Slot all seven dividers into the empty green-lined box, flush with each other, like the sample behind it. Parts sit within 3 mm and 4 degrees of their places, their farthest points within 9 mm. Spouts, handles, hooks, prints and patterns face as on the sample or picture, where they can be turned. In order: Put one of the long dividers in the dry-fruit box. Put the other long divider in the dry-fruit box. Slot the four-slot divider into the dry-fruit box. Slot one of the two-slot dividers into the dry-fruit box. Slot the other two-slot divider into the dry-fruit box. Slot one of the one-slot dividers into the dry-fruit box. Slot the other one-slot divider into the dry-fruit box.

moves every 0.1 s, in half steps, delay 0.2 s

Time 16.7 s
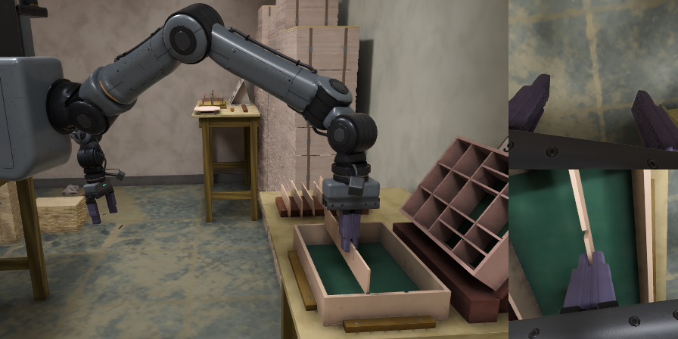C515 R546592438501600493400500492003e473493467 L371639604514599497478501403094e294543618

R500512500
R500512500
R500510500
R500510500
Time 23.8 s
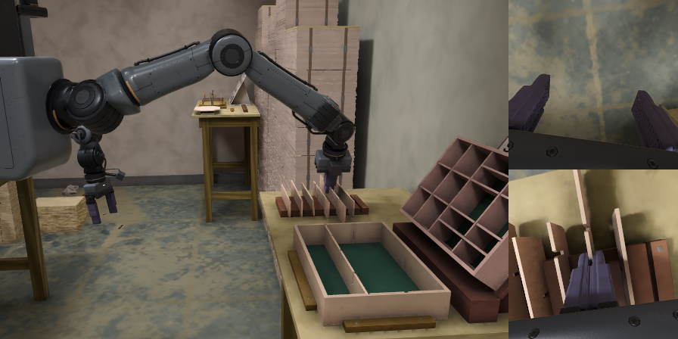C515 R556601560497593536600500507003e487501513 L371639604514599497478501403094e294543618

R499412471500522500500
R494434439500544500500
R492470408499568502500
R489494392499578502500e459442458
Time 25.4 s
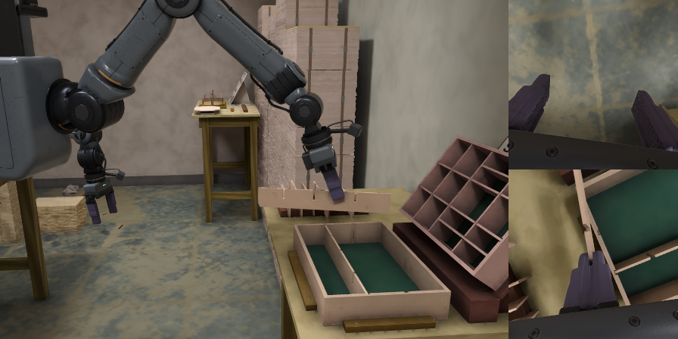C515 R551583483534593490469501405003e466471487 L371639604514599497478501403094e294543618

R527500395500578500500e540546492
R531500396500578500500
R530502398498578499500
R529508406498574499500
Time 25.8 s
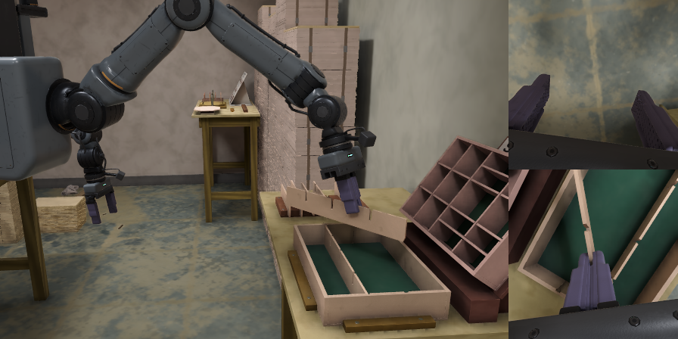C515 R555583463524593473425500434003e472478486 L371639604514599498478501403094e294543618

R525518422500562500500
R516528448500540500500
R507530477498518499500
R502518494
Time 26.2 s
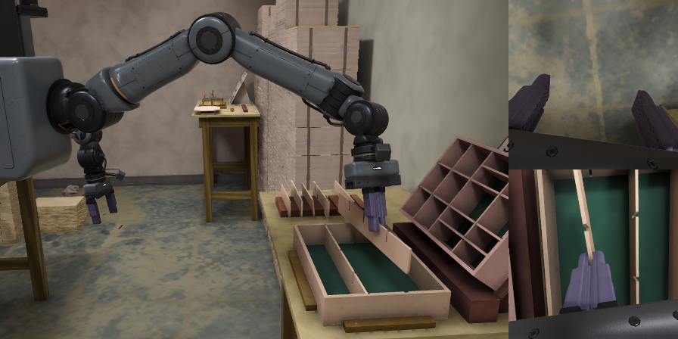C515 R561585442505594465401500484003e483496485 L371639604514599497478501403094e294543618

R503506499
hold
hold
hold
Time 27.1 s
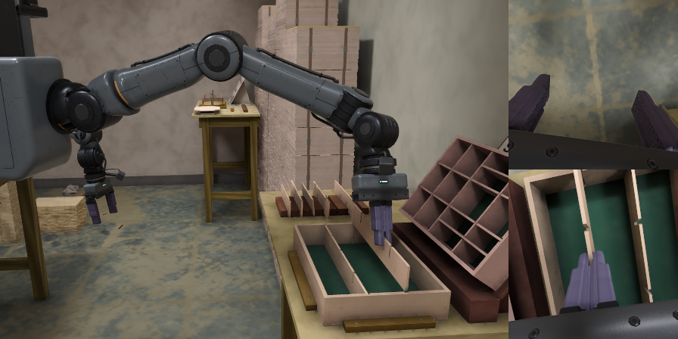C515 R562590439503593464400500492003e486503485 L371639604514599497478501403094e294543618

R500510500
R500510500
R500512500
R500512500
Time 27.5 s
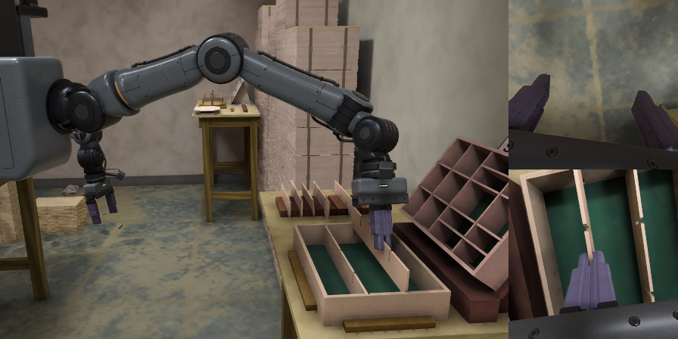C515 R562592439503593464400500492003e486504484 L371639604514599497478501403094e294543618

R500510500
R500510500
R500512500
R500512500
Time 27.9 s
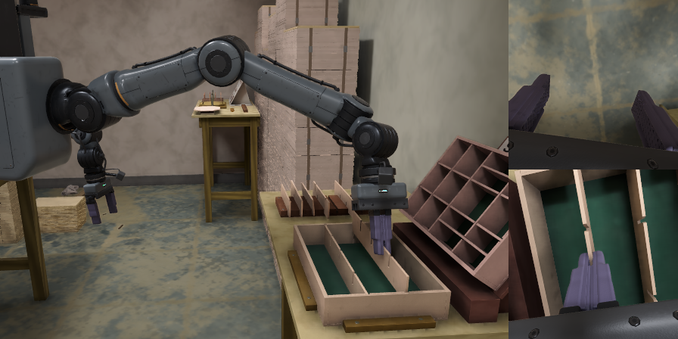C515 R562594439503593464400500492003e486505484 L371639604514599497478501403094e294543618

R500510500
R500510500
R500510500
R500510500
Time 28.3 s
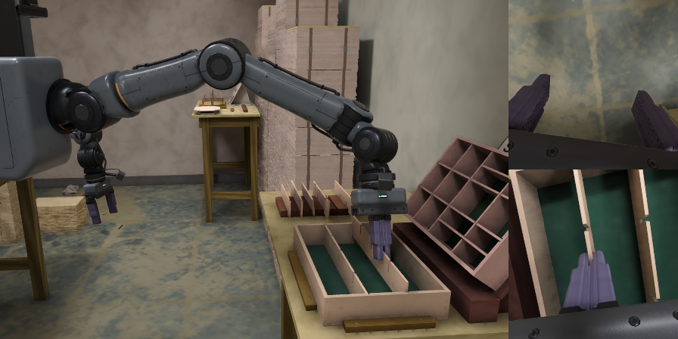C515 R562597439503593464400500492003e487507484 L371639604514599497478501403094e294543618

R500512500
R500512500
R502510501
R502510501
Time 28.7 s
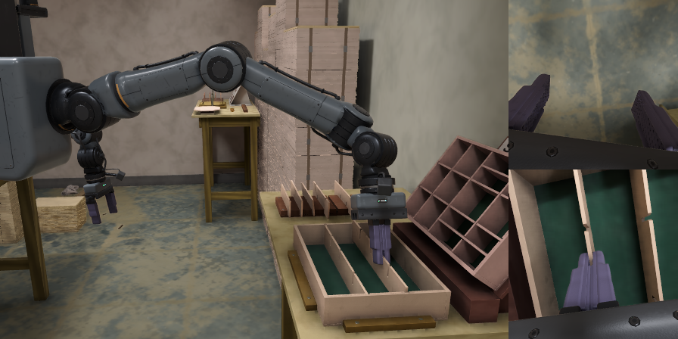C515 R562600439503593464400500492003e487508484 L371639604514599497478501403094e294543618

R500510500
R500510500
hold
hold
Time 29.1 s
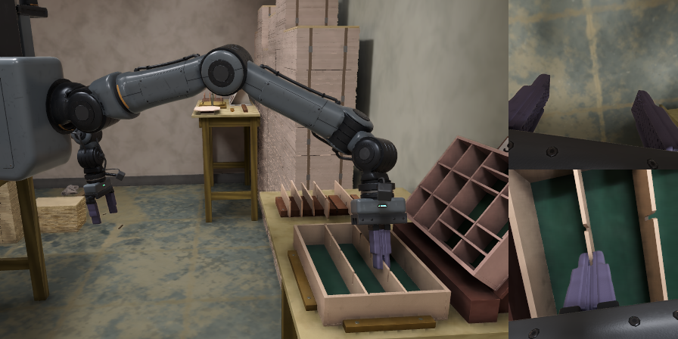C515 R562602439503593464400500492003e488510484 L371639604514599497478501403094e294543618

R500500500500500500500
hold
hold
hold
R500500500500500500513
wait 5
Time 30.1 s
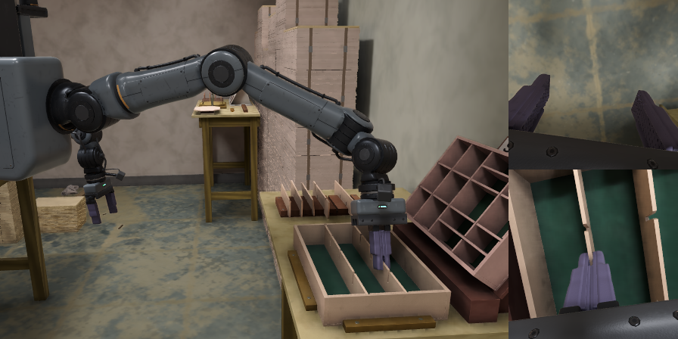C515 R562602439503593464400500492012e488510484 L371639604514599497478501403094e294543618

R500496500
R500482500
R499462504
R500434511
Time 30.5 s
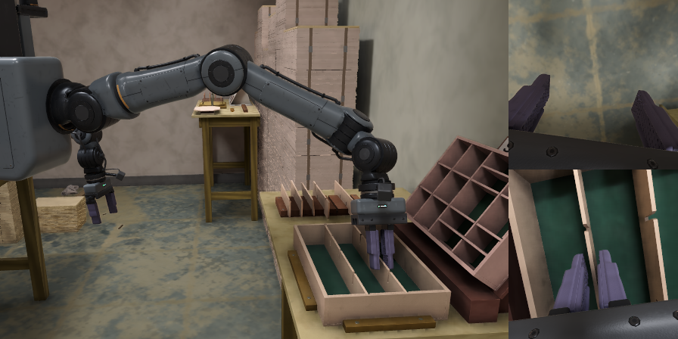C515 R562601439503593464400500492016e488510484 L371639604514599497478501403094e294543618

R498420527
R492440568502500501500
R487470602
R483492618502500501500
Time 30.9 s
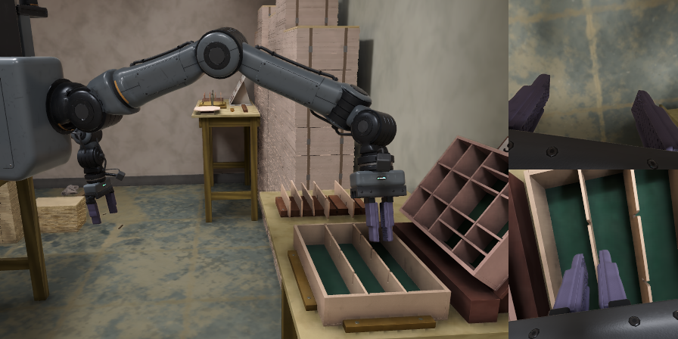C515 R562587443503593464400500492016e485501486 L371639604514599497478501403094e294543618

R484498621
R484500621502502501500
R485500619504502501500
R485500619504500501500
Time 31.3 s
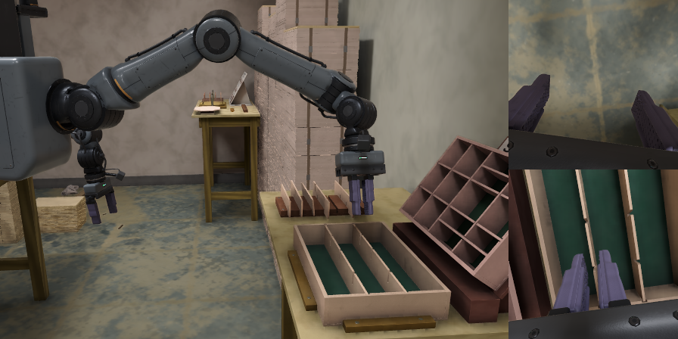C515 R558585470503593465400500492016e483492493 L370639604514599498478501403094e294543618

R484502621e499492551
R484502621502500501500e498494558
R486500621
R486500620503500499500
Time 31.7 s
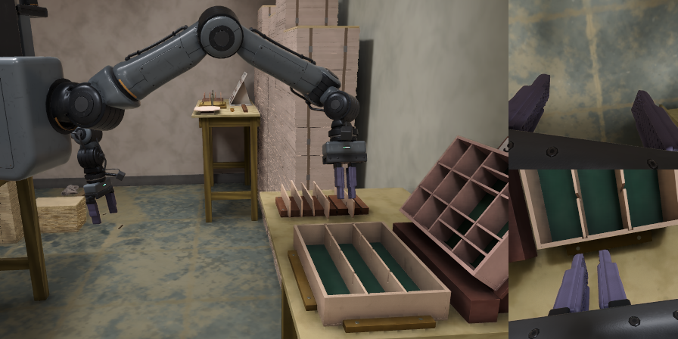C515 R555585496503594466400500492016e482490503 L371639604514599498478501403094e294543618

R485500619
R485500619504500501500
R485504617
R486510609
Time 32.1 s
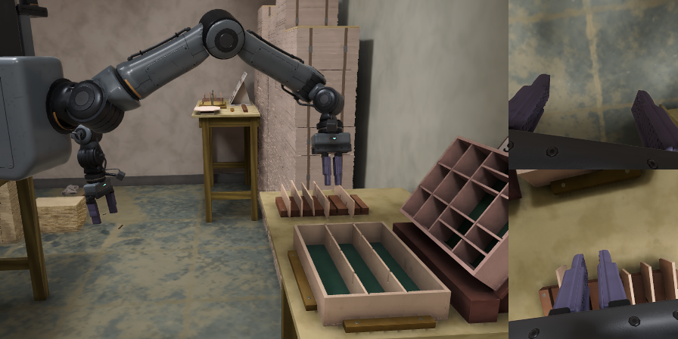C515 R551585523503594467400501492016e482490517 L371639604514599498478501403094e294543618

R488520590502500501500
R494528553
R497526523
R500516504
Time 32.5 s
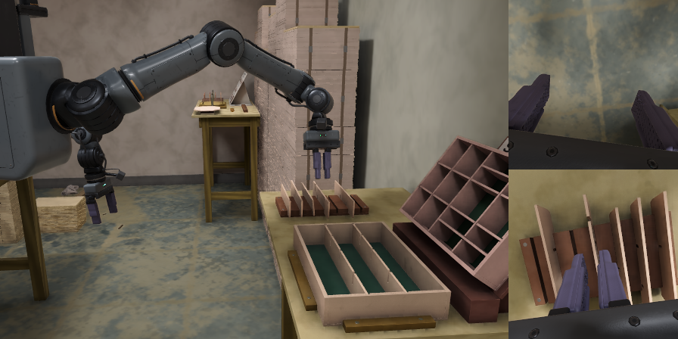C515 R549588545502595468400500492016e481496532 L371639605514599498478501403094e294543618

hold
hold
R500502500
R500512500
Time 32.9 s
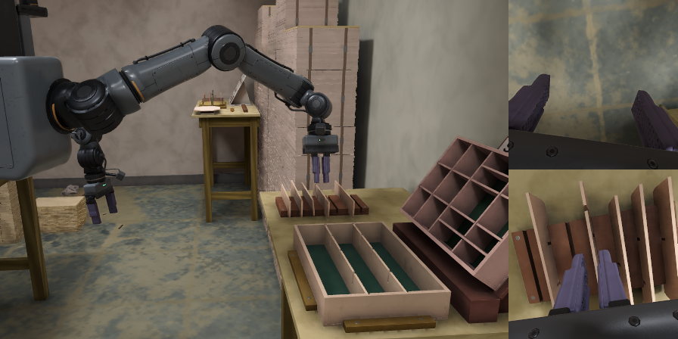C515 R548591546502595469400500492016e481498534 L371639604514599497478501403094e294543618

R500526500
R500534500
R500536500
R500532500
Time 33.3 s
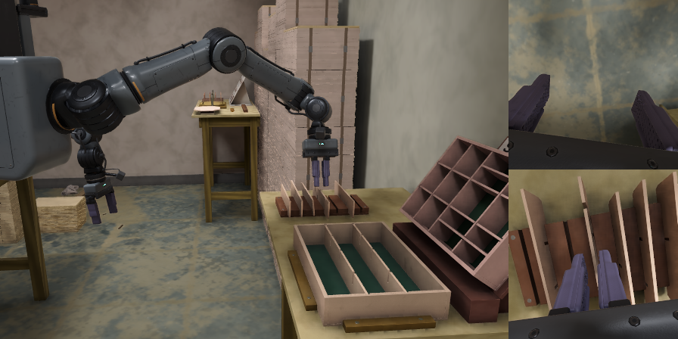C515 R548595547502595469400500492016e482500534 L371639604514599497478501403094e294543618

R501526498501500498484
R500514500
hold
hold
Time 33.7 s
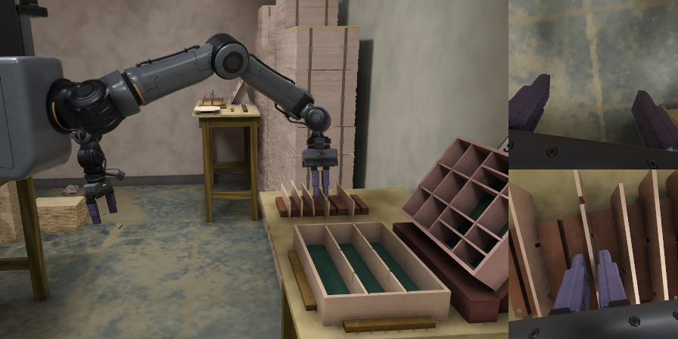C515 R548601546503595469400500492016e483503534 L371639604514599497478501403094e294543618

hold
hold
R500496500
R500480500
R501460498
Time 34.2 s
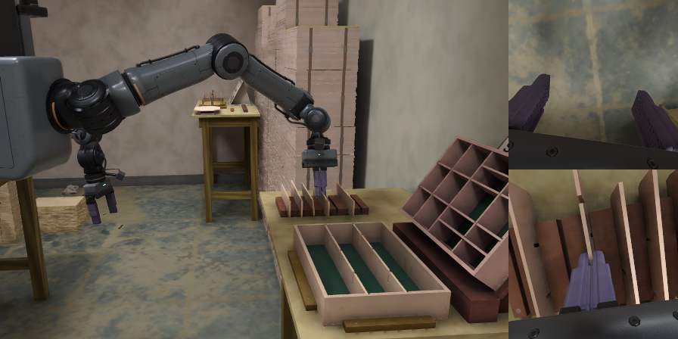C515 R548601547503595469400501492003e483503533 L371639604514599497478501403094e294543618

R502432494500498500500
R501416481499492502500
R504432441499478502500e483436452
R507464402500464500500e489436416
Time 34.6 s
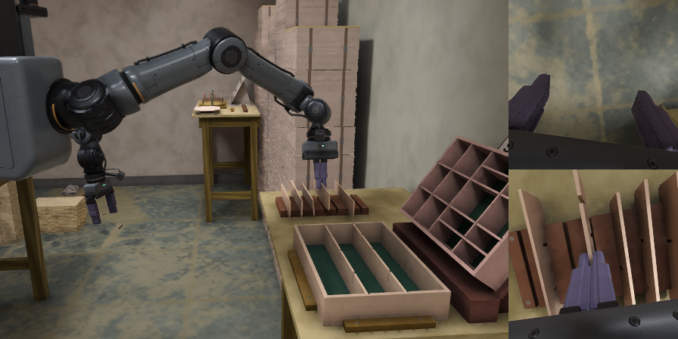C515 R549593546503595469400501492003e482498532 L371639604514599497478501403094e294543618

R507488380500456500500
R508500378498454499500
R508500383498454499500
R508500383500454500500
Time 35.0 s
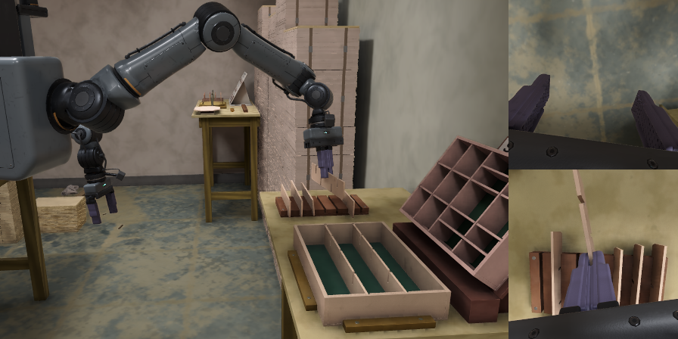C515 R550583527510595471405500467003e479485516 L371640604514599497478501403094e294543618

R507500380500456500500e472470426
R507500380500456500500e471474439
R507498380500454500500
R507498382500454500500
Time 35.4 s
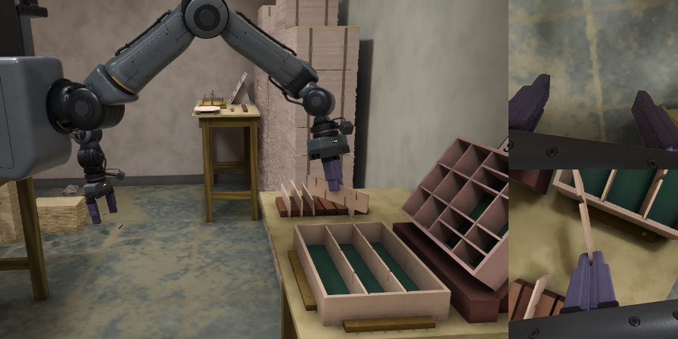C515 R552583501520595476423500437003e474478497 L371639604514599497478501403094e294543618

R507500380498456499500
R507500380498456499500
R507500382500454500500
R507498382500454500500
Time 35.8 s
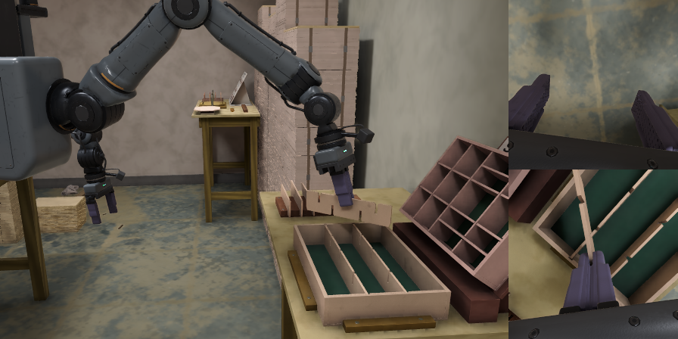C515 R553583474527595484449500414003e469475484 L371639604514599497478501403094e294543618

R507500382500454500500
R506502384501456498500
R504510394499460497500
R503518413498466499500
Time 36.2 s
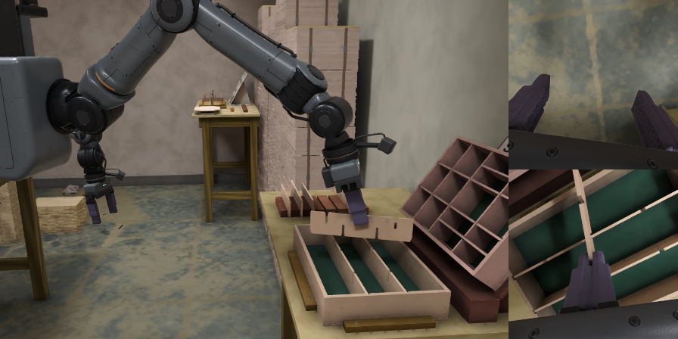C515 R555583448530595495482500402003e467479472 L371639604514599497478501403094e294543618

R502526447500480500500
R502530479500492500500
R500520496
R500506500
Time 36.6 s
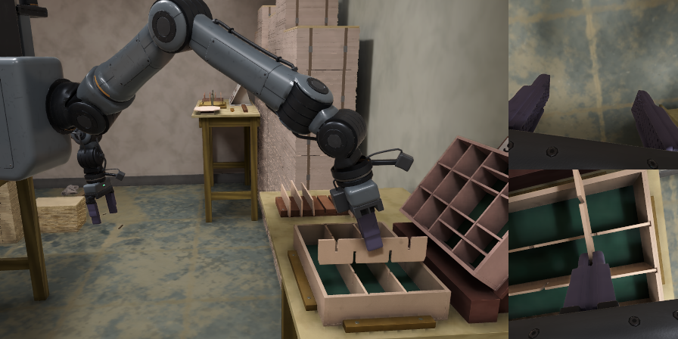C515 R555588429531595503508501400003e468490461 L371639604514599497478501403094e294543618

hold
hold
hold
hold
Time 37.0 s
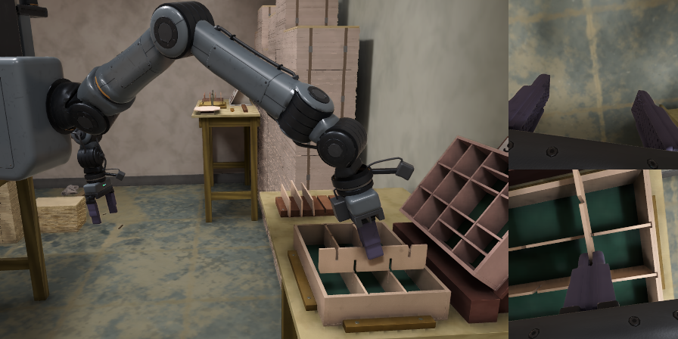C515 R555590429531595503508500400003e469490461 L371639604514599497478501403094e294543618

R500502500
R500506500
R500510500
R500512500
R500512500
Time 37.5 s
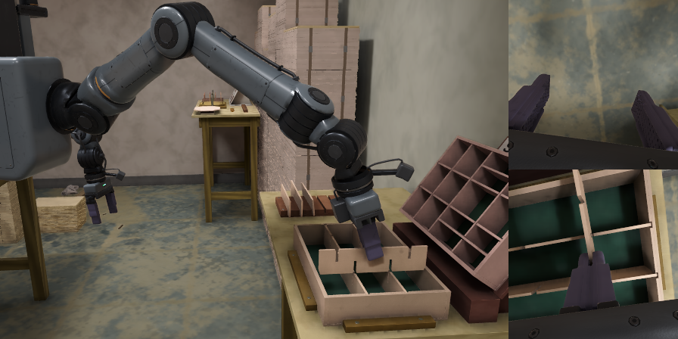C515 R555590429531595503508500400003e469491461 L371639604514599497478501403094e294543618

R500512500
R500512500
R500514500
R500514500
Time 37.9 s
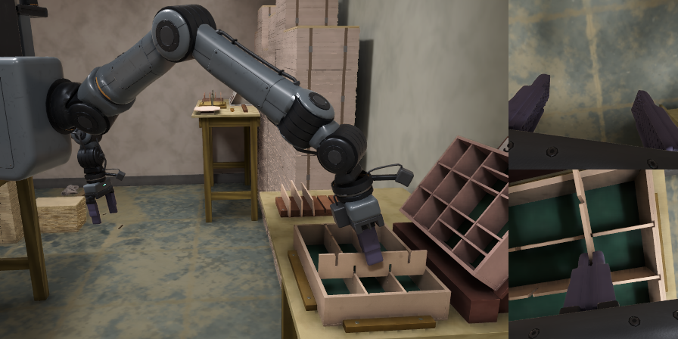C515 R555593429531595503508500400003e469492461 L371639604514599497478501403094e294543618

R502512501
R502512501
R500512500
R500512500
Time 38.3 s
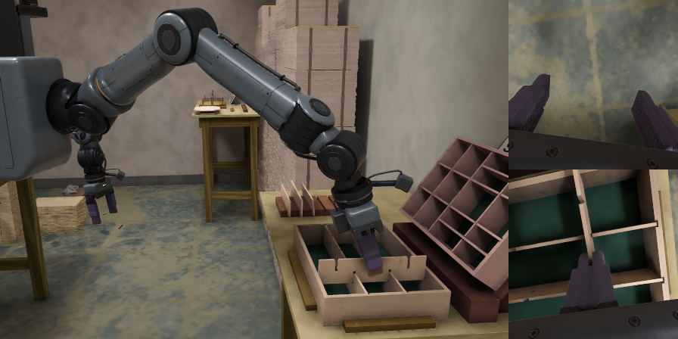C515 R555595429531595503508500400003e470493461 L371639604514599497478501403094e294543618

R501514503
R502514501
R500512500
R500512500
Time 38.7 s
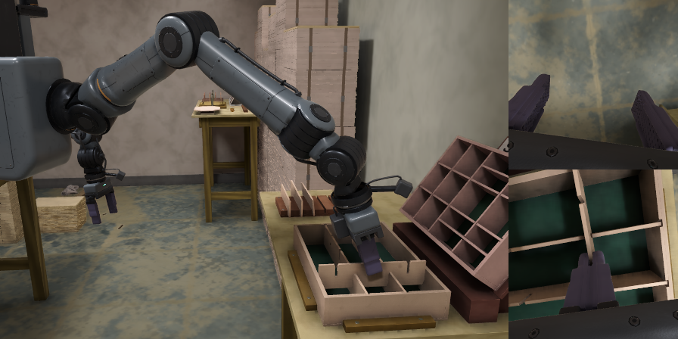C515 R555598429531595503508500400003e471495460 L371639604514599497478501403094e294543618

R500512500
R500512500
R500512500
R500512500
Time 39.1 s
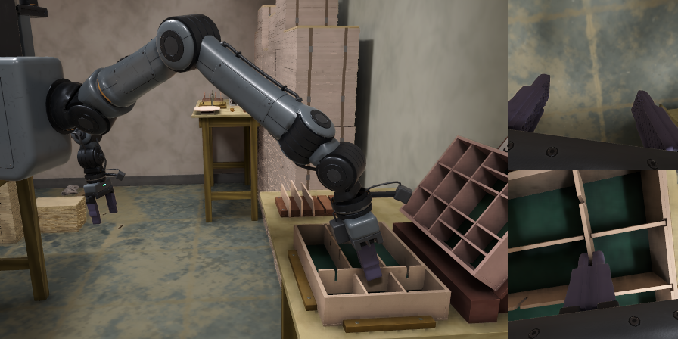C515 R555600429531595503508500400003e471496460 L371639604514599497478501403094e294543618

R500512500
R500514500
hold
R499512502
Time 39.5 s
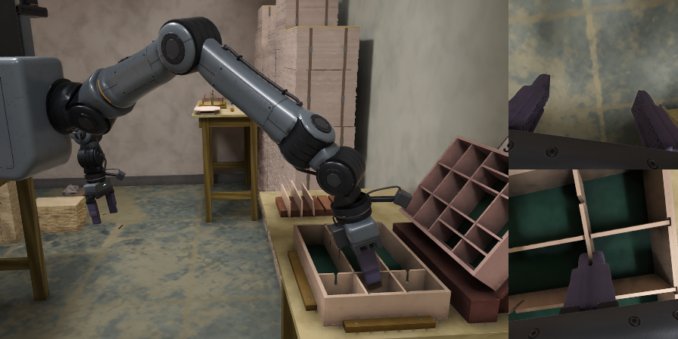C515 R555602429531595503508500400003e472498460 L371639604514599497478501403094e294543618

hold
hold
R498502499
hold
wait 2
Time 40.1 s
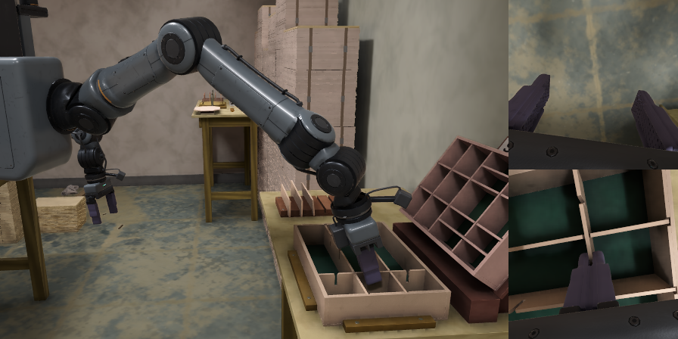C515 R555602429531595503508500400003e472498460 L371640604514599497478501403094e294543618

R500500500
hold
hold
hold
R500500500500500500513
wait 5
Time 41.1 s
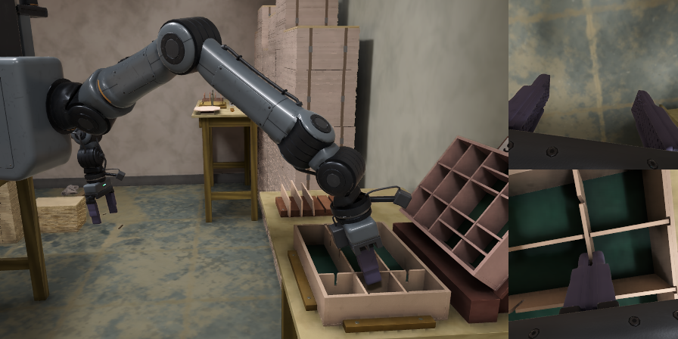C515 R555602429531595503508500400008e472498460 L371639604514599497478501403094e294543618

R500498500
R500490500
R501474503
R501444507500498500500
R502420516500494500500
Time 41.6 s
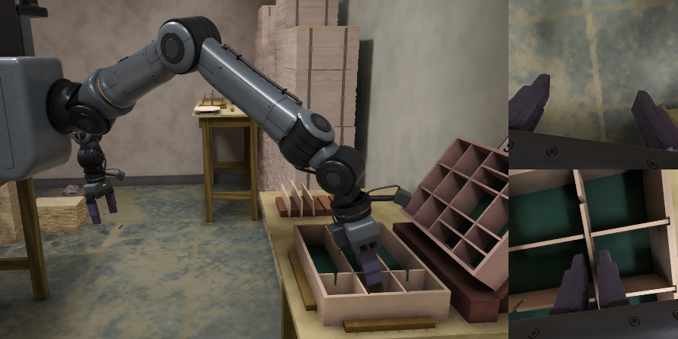C515 R555601429531595503508500400016e471497460 L371639604514599497478501403094e294543618

R506432554500480500500
R509460596500464500500
R511484618501456498500
R511496623501454498500
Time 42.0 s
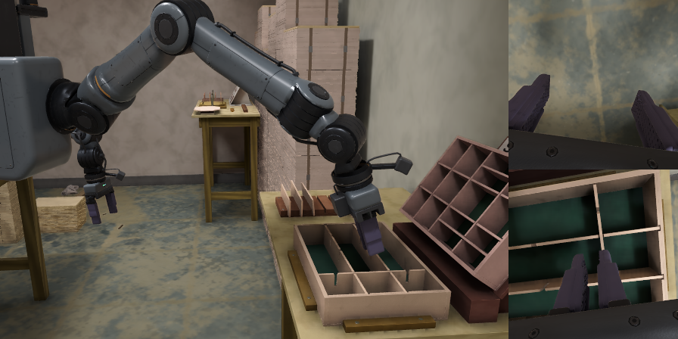C515 R556587434531595505515500401016e468488464 L371640604514599497478501403094e294543618

R511500623501454498500
R511500623503454499500
R511500623502454501500
R511500623501456498500
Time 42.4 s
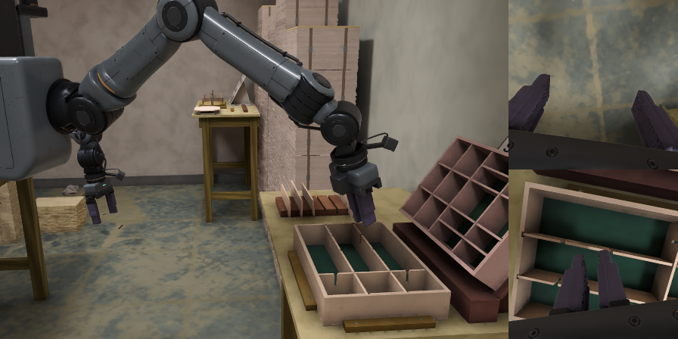C515 R559585461529594515548499412016e470483473 L371639604514599498478501403094e294543618

R509500622501456498500
R509500622502454501500
R510500620502454501500
R510500620503454499500
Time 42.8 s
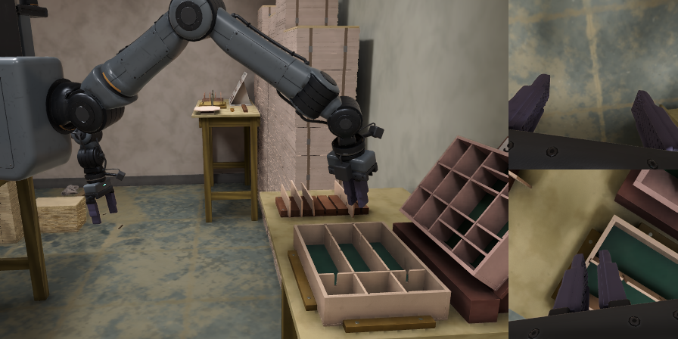C515 R561585489523594525575499434016e474482482 L371639604514599498478501403094e294543618

R509500622503454499500
R510500620503456499500
R508500620503456499500
R509500618503456499500
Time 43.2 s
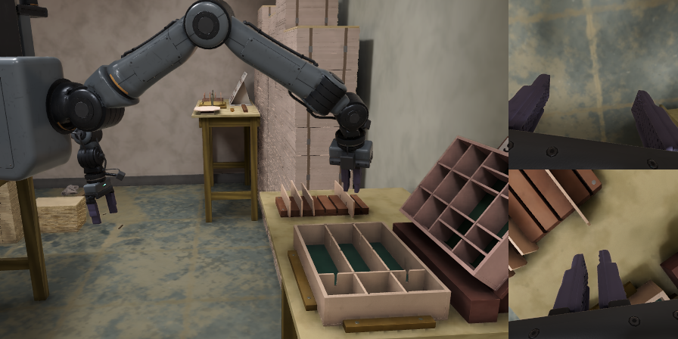C515 R563585516512594532593500464016e479487492 L371639604514599498478501403094e294543618

R507508606502460501500
R505518588500466500500
R505526558501478498500
R502528527503490499500
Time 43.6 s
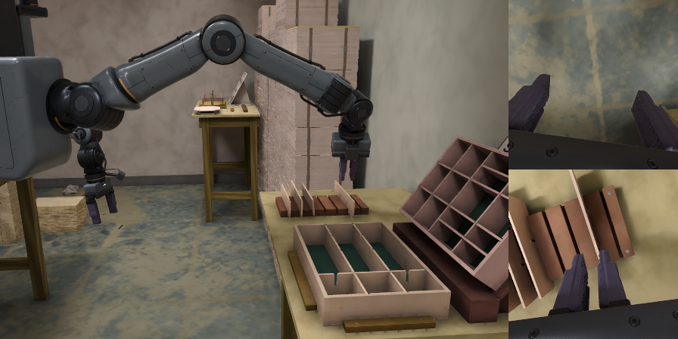C515 R565586541501593536600500497016e485495503 L371639604514599498478501403094e294543618

R500518506
R502506501500500500500
hold
R500500500
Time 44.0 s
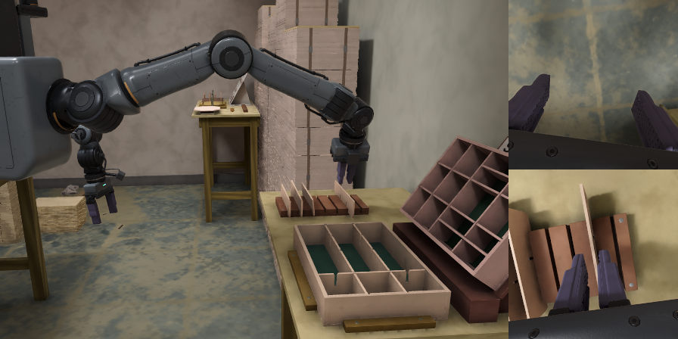C515 R565591549497593536600500508016e488502507 L371639604514599497478501403094e294543618

hold
R500512500
R500526500
R498534499
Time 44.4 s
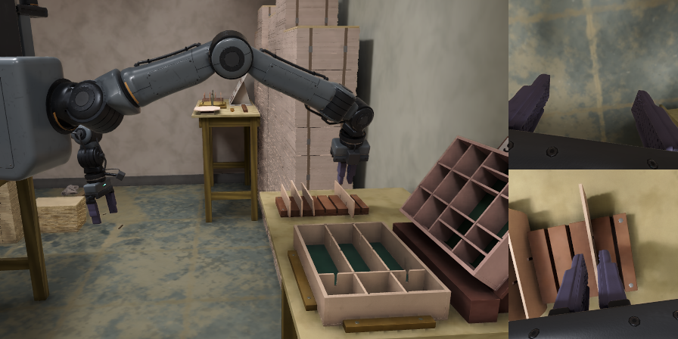C515 R565591549497593536600500507016e488503508 L371639604514599497478501403094e294543618

R500534500
R500532500
R500528500500500500484
R500516500
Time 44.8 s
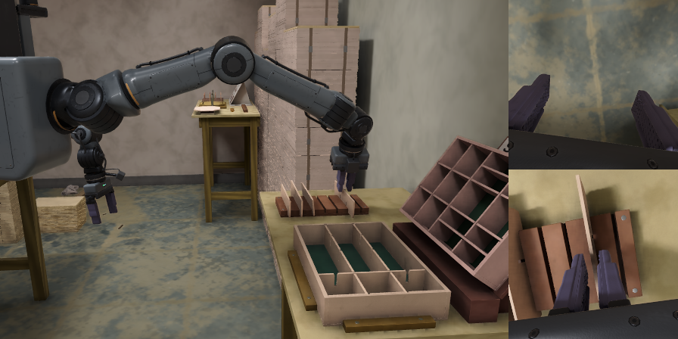C515 R565598549497593536600500507016e489506508 L371639604514599498478501403094e294543618

hold
hold
hold
hold
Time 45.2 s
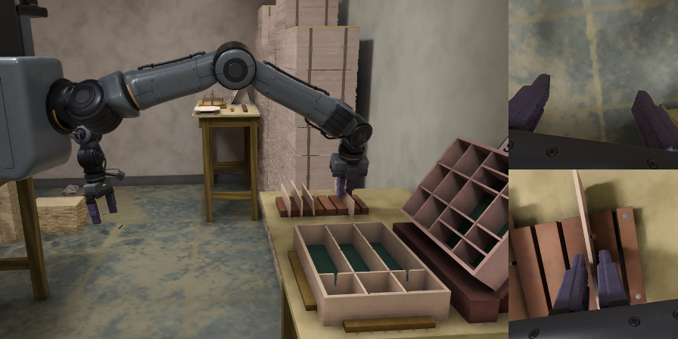C515 R565601549497593536600500507010e490508508 L371639604514599498478501403094e294543618

R500498500
R500482500
R500462500
R500432494500502500500
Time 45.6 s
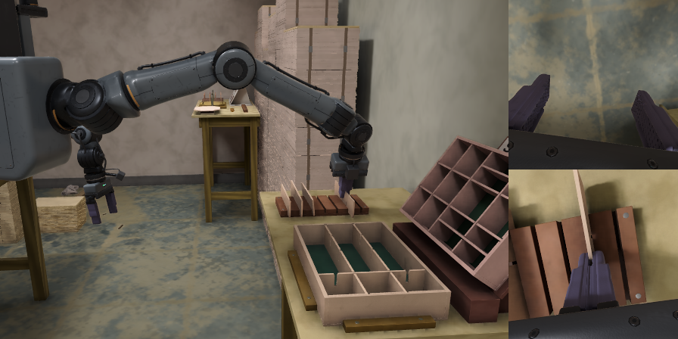C515 R565601549497593536600500507003e490508508 L371639604514599497478501403094e294543618

R499412480500508500500
R495430444500526500500
R488464400500546500500
R485490377499556502500
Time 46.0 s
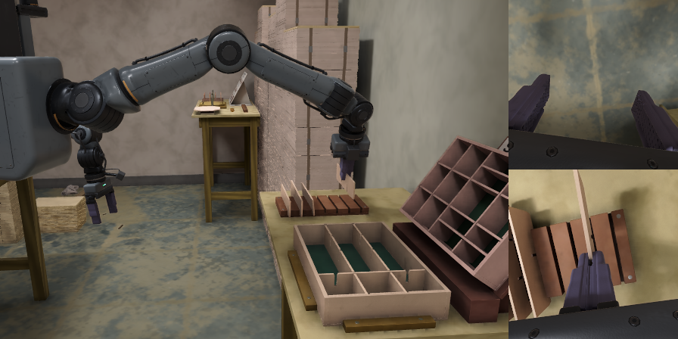C515 R565585546500593536600499502003e487499506 L371639604514599497478501403094e294543618

R485498376499560502500
R487500376500560500500
R487500376500558500500
R486500374499558502500
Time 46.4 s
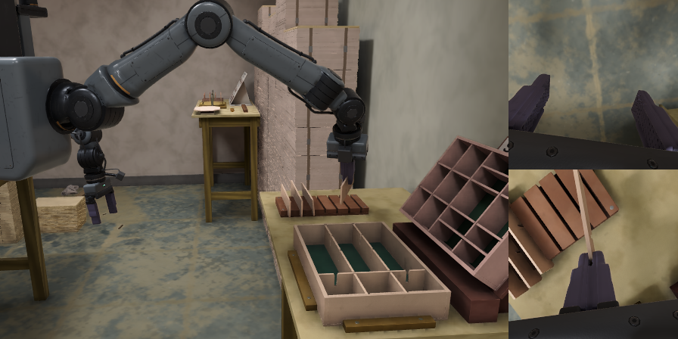C515 R562583520515593533591500460003e479485494 L370639604514599497478501403094e294543618

R486500374498558499500
R486500374498558499500e472480467
R484500375500558500500
R484500373500558500500
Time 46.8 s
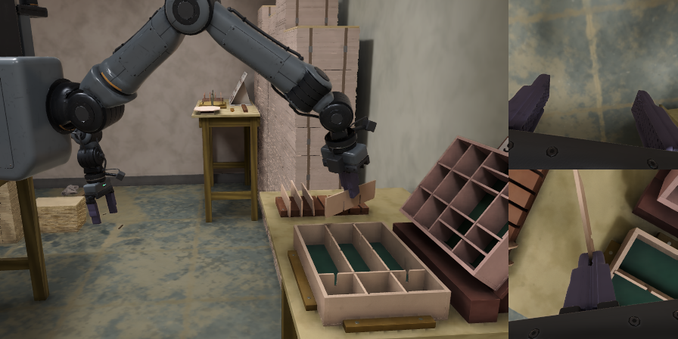C515 R559583491528593523565500424003e471479482 L371639604514599497478501403094e294543618

R484502375499558502500
R485508386499552502500
R489516405498544499500
R492526441498528499500
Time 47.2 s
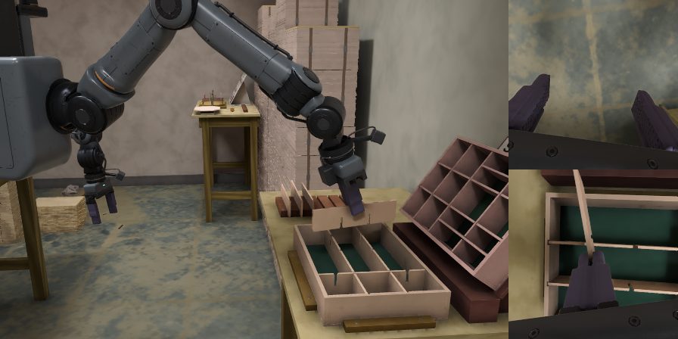C515 R555583463535593509525500403003e466477475 L371639604514599497478501403094e294543618

R495532474500512500500
R500522494
hold
hold
